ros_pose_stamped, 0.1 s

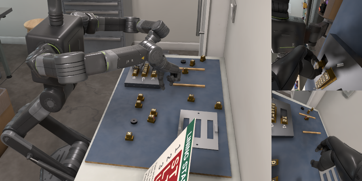R 546 -144 988, 0 0 -100, 64 76 0, 18, tips 15 24 124, 16 69 126, 7 44 75, -10 40 66, -21 39 60. L 368 104 931, -2 -61 -79, 100 0 -3, 10, tips 16 -29 124, 16 -64 126, 6 -45 62, -10 -43 56, -22 -42 50. Base. Camera 639 -1217 1670, -18 82 -55, 98 18 -5
right_pose: {position: {x: 0.5462, y: -0.1443, z: 0.9879}, orientation: {x: -0.343, y: -0.939, z: 0.001, w: 0.000}}
right_gripper: {position: 0.0177}
right_thumb: {thumb_x: 0.0152, thumb_y: 0.0238, thumb_z: 0.1245}
right_index: {index_x: 0.0155, index_y: 0.0694, index_z: 0.1258}
right_middle: {middle_x: 0.0066, middle_y: 0.0436, middle_z: 0.0745}
right_ring: {ring_x: -0.0099, ring_y: 0.0401, ring_z: 0.0659}
right_little: {little_x: -0.0210, little_y: 0.0394, little_z: 0.0596}
left_pose: {position: {x: 0.3679, y: 0.1042, z: 0.9307}, orientation: {x: 0.667, y: 0.671, z: -0.238, w: 0.219}}
left_gripper: {position: 0.0103}
left_thumb: {thumb_x: 0.0159, thumb_y: -0.0290, thumb_z: 0.1245}
left_index: {index_x: 0.0158, index_y: -0.0639, index_z: 0.1258}
left_middle: {middle_x: 0.0064, middle_y: -0.0447, middle_z: 0.0623}
left_ring: {ring_x: -0.0100, ring_y: -0.0430, ring_z: 0.0559}
left_little: {little_x: -0.0218, little_y: -0.0418, little_z: 0.0504}
base: {forward: 0.0000, left: 0.0000, turn_left: 0.000}

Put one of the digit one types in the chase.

right_pose: {position: {x: 0.5464, y: -0.1441, z: 0.9878}, orientation: {x: -0.343, y: -0.939, z: 0.001, w: 0.000}}
right_gripper: {position: 0.0180}
right_thumb: {thumb_x: 0.0152, thumb_y: 0.0240, thumb_z: 0.1245}
right_index: {index_x: 0.0156, index_y: 0.0684, index_z: 0.1257}
right_middle: {middle_x: 0.0066, middle_y: 0.0437, middle_z: 0.0747}
right_ring: {ring_x: -0.0100, ring_y: 0.0403, ring_z: 0.0655}
right_little: {little_x: -0.0207, little_y: 0.0395, little_z: 0.0597}
left_pose: {position: {x: 0.3680, y: 0.1044, z: 0.9307}, orientation: {x: 0.667, y: 0.671, z: -0.238, w: 0.219}}
left_gripper: {position: 0.0165}
left_thumb: {thumb_x: 0.0159, thumb_y: -0.0250, thumb_z: 0.1245}
left_index: {index_x: 0.0158, index_y: -0.0686, index_z: 0.1258}
left_middle: {middle_x: 0.0064, middle_y: -0.0442, middle_z: 0.0663}
left_ring: {ring_x: -0.0100, ring_y: -0.0425, ring_z: 0.0579}
left_little: {little_x: -0.0213, little_y: -0.0398, little_z: 0.0524}
